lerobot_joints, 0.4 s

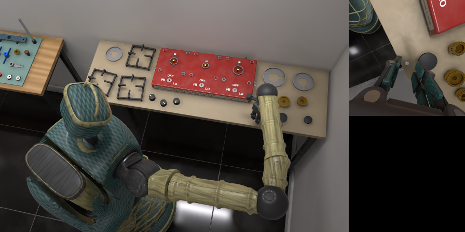R joints 135 64 42 111 -75 -78 -39, 661 -417 894, 0 0 -100, 98 -22 0, 35. Torso joints 507. Base. Camera -60 -636 2482, 27 31 -91, 63 -77 -8
{"j1.pos": 135.3, "j2.pos": 63.6, "j3.pos": 41.8, "j4.pos": 111.1, "j5.pos": -74.7, "j6.pos": -78.4, "j7.pos": -39.5, "grip.pos": 32, "t1.pos": 507.0, "forward.pos": 0.0, "left.pos": 0.0, "turn_left.pos": 0.0}

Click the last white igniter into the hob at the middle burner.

{"j1.pos": 134.4, "j2.pos": 63.6, "j3.pos": 41.1, "j4.pos": 111.4, "j5.pos": -75.5, "j6.pos": -77.0, "j7.pos": -39.2, "grip.pos": 18, "t1.pos": 507.0, "forward.pos": 0.0, "left.pos": 0.0, "turn_left.pos": 0.0}
